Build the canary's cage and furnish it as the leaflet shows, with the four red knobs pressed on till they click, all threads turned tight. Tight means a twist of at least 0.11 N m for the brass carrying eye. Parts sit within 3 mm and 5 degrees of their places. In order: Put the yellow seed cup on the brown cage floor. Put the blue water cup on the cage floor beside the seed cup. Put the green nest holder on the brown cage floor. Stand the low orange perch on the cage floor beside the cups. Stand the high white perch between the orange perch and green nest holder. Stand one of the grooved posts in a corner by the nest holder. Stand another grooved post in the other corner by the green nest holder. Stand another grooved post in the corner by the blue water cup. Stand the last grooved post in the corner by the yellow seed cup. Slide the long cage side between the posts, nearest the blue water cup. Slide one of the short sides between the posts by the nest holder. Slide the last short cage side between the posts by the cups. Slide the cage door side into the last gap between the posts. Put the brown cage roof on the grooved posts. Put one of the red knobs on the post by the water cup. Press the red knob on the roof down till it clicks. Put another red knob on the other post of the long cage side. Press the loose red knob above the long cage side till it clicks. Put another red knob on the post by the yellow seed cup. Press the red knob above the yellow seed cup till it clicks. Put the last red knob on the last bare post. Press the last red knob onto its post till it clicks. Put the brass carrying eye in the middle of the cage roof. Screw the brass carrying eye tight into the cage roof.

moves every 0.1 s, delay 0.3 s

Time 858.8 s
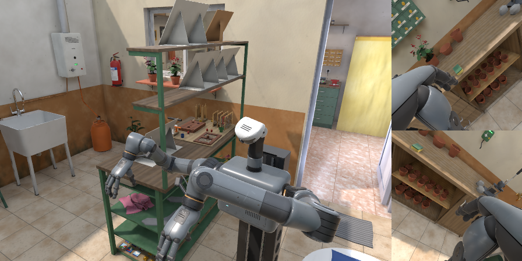C521 R413662499499600500436500423096t517487622i529606623m506607625r482607621e462675576 L474646392500600500564500577096t517513622i529394623m506393625r482393621e576620390

B547498461
L499500501 B550498460
B553498459
R499500500 B556498456
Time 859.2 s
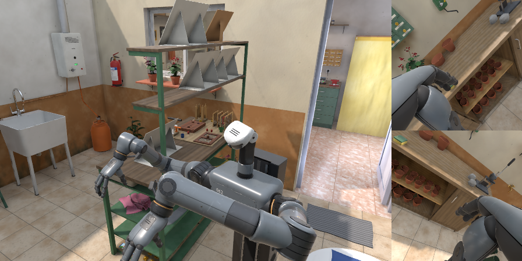C521 R402662501499600500429500430096t517487622i529606623m506607625r482607621e458675572 L452646389500600500571500570096t517513622i529394623m506393625r482393621e550620375

B559497452
B562497450
R499501501 B564497450
B566497449
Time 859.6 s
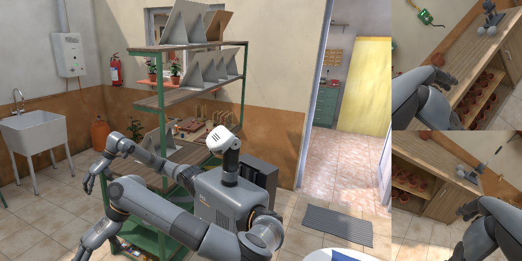C521 R386662506499600500420500441096t517487622i529606623m506607625r482607621e451675569 L420646388500600500580500560096t517513622i529394623m506393625r482393621e516620361

L499500500 B567496446
B569496444
B570496445
B571496444
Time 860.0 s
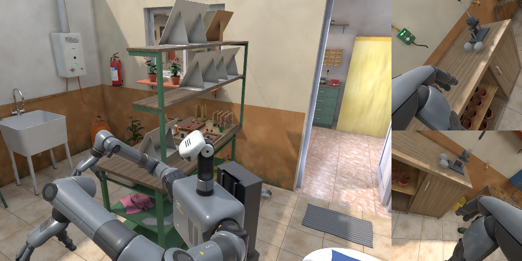C521 R368662514499600501411500455096t517487622i529606623m506607625r482607621e443675566 L383646392500600500589499546096t517513622i529394623m506393625r482393621e472620350

B572496443
B573495442
R500500501 L500500501 B574495441
B575495442
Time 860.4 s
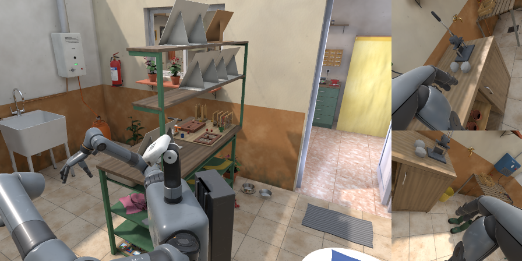C521 R349662529500600501404500473096t517487622i529606623m506607625r482607621e433675564 L339646406501600500596499527096t517513622i529394623m506393625r482393621e424620347

B574496444
B573496443
B573495441
B573495441
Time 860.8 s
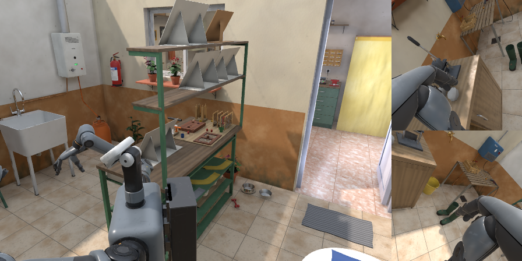C521 R333662545500600501400500491096t517487622i529606623m506607625r482607621e423675564 L301647427501600500600499509096t517513622i529394623m506393625r482393621e374620352

B572496444
B571496446
B570496446
B568496447
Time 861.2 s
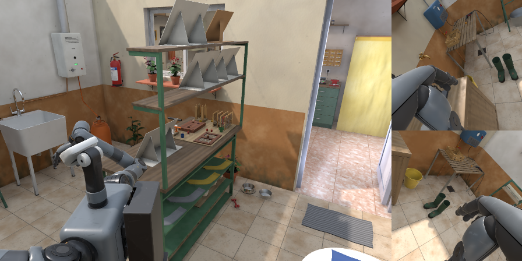C521 R324662562500600501400500508096t517487622i529606623m506607625r482607621e414675566 L272646450501600500600499493096t517513622i529394623m506393625r482393621e327620367

B566496450
B564497451
B562497454
B560497455
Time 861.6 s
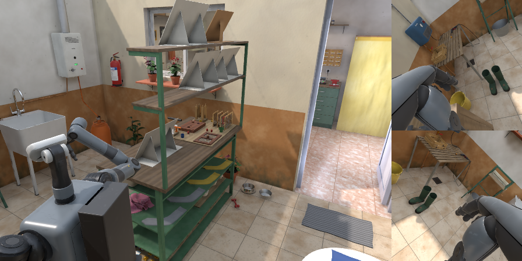C521 R316662581500600501403500525096t517487622i529606623m506607625r482607621e406675570 L246647480501600500597499475096t517513622i529394623m506393625r482393621e285620388

B557497456
B554498459
R501500500 B551498463
B549498465
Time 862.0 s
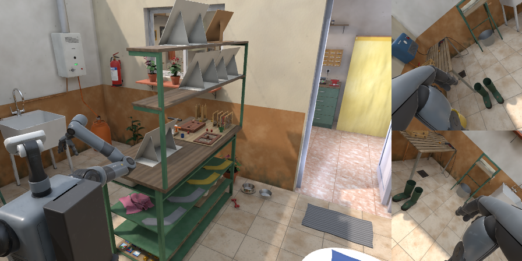C521 R312662598500600501408500539096t517487622i529606623m506607625r482607621e399675574 L227647509501600500592499461096t517513622i529394623m506393625r482393621e252620413

B545498466
B542499470
L501499499 B538499473
B535499475
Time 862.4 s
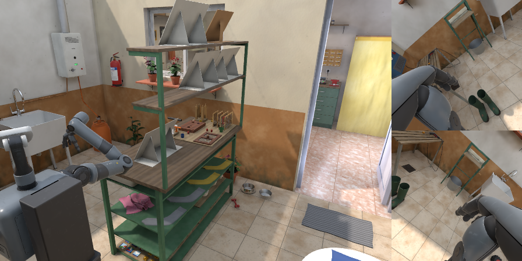C521 R310662613500600501413500550096t517487622i529606623m506607625r482607621e394675578 L215647535501600500587499450096t517513622i529394623m506393625r482393621e229620436

B531499477
B527500481
B523500485
R500499499 L500500498 B520500487
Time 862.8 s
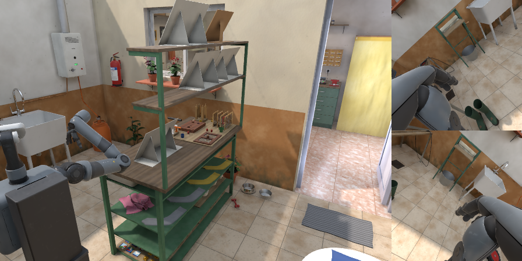C521 R310662624500600501418500558096t517487622i529606623m506607625r482607621e390675581 L209647554500600499582499443096t517513622i529394623m506393625r482393621e213620455

B516500488
B511500491
B507500494
L502498498 B503500495
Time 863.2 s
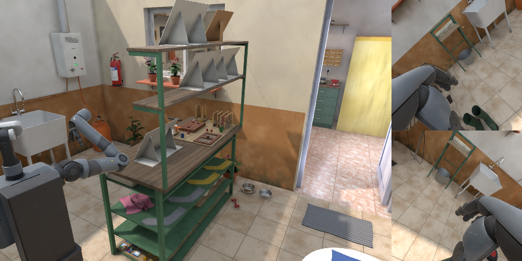C521 R309662630500600501421500561096t517487622i529606623m506607625r482607621e388675584 L205647565500600499579499439096t517513622i529394623m506393625r482393621e205620465

hold
hold
hold
hold
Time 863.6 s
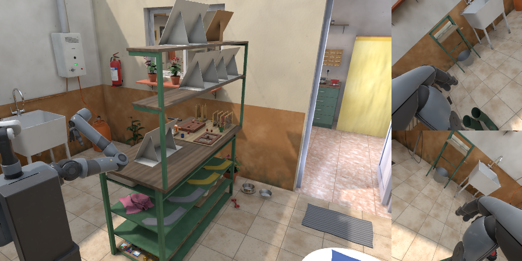C521 R309662631500600501421500562096t517487622i529606623m506607625r482607621e387675585 L205646566500600499579499438096t517513622i529394623m506393625r482393621e204620467

hold
hold
hold
hold
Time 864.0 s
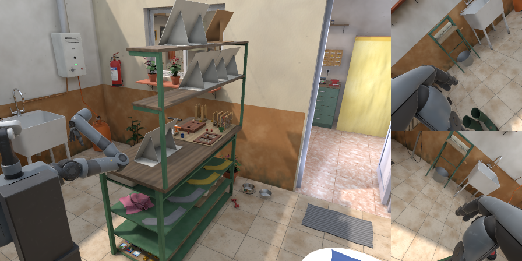C521 R310662631500600501422500562096t517487622i529606623m506607625r482607621e388675584 L205646567500600500579499438096t517513622i529394623m506393625r482393621e204620467

B506500494
B518500482
R499501502 B531499467
L497503506 B543498456
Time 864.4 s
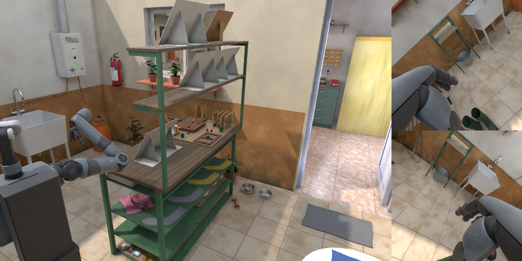C521 R311662631500600501422500563096t517487622i529606623m506607625r482607621e388675584 L205646568500600500578500438096t517513622i529394623m506393625r482393621e203620469

B552498448
B558498444
R501500501 L500500501 B558497441
B555497442
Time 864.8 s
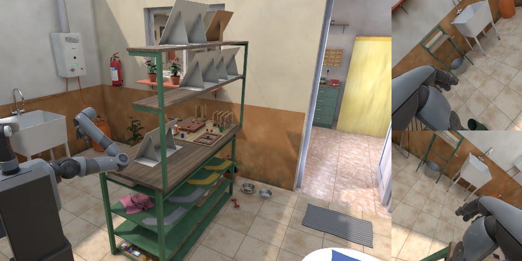C521 R318662643500600501431500572096t517487622i529606623m506607625r482607621e388675586 L205646594500600500569500428096t517513622i529394623m506393625r482393621e190620496

B548498450
B538499462
B525499474
R499498496 B511500489
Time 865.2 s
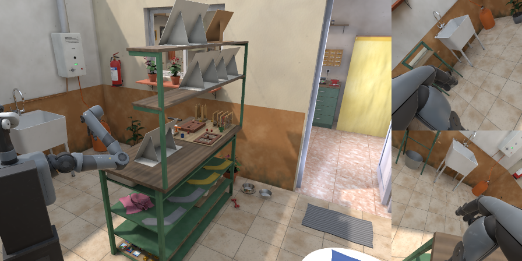C521 R329662658500600500445500583096t517487622i529606623m506607625r482607621e388675589 L209647630500600499556499417096t517513622i529394623m506393625r482393621e177620535

L500497494 B504500498
B506500499
B513500495
B520500493
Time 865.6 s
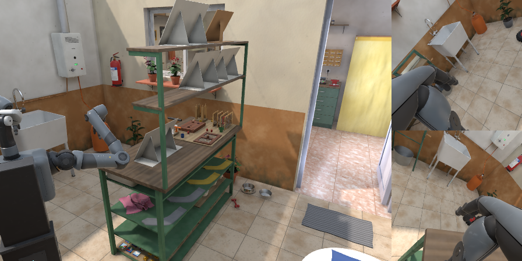C521 R332662662500600501448500586096t517487622i529606623m506607625r482607621e388675591 L211646639500600499552500414096t517513622i529394623m506393625r482393621e175620546

L498504506 B527500493
B533500493
B538500492
B542500490
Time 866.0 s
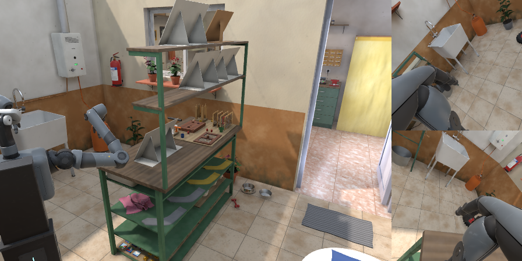C521 R330662668500600501450500587096t517487622i529606623m506607625r482607621e385675596 L209646647500600500550500414096t517513622i529394623m506393625r482393621e171620555

B547499489
B552499488
B556499488
R499501502 B560499488
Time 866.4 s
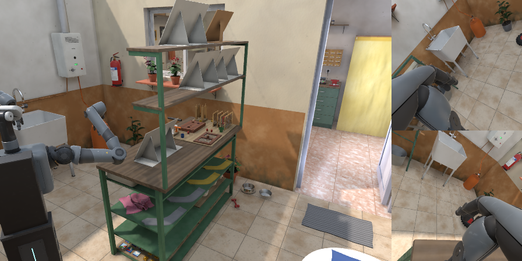C521 R325662682500600501453499588096t517487622i529606623m506607625r482607621e378675609 L203646665500600500548500412096t517513622i529394623m506393625r482393621e163620574

B563499486
B566499485
B567499485
B570499484
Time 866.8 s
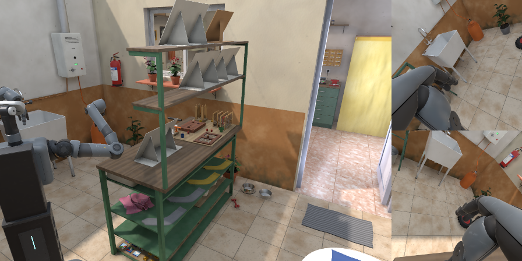C521 R319662707500600501457500590096t517487622i529606623m506607625r482607621e369675628 L196646695500600500543500410096t517513622i529394623m506393625r482393621e153620603

B571499484
B572499483
B572499483
B572499483
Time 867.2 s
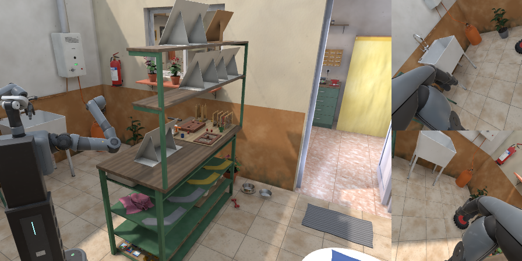C521 R314662729500600501461500592096t517487622i529606623m506607625r482607621e360675651 L191646723500600500539500408096t517513622i529394623m506393625r482393621e142620636

B571499484
B569499484
B567499485
B565499485
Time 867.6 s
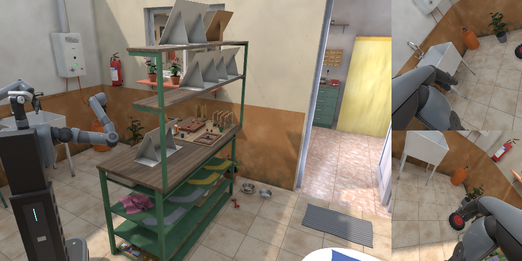C521 R308662759501600500466500594096t517487622i529606623m506607625r482607621e351675675 L185646759500600499534499406096t517513622i529394623m506393625r482393621e133620671

B562499486
B559499487
B555499488
B550499489
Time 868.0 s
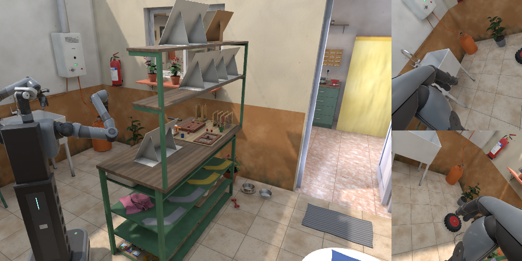C521 R305662782501600500471500596096t517487622i529606623m506607625r482607621e344675697 L183646788500600499530499405096t517513622i529394623m506393625r482393621e126620703

B546499490
B541499491
B536499493
B530500495
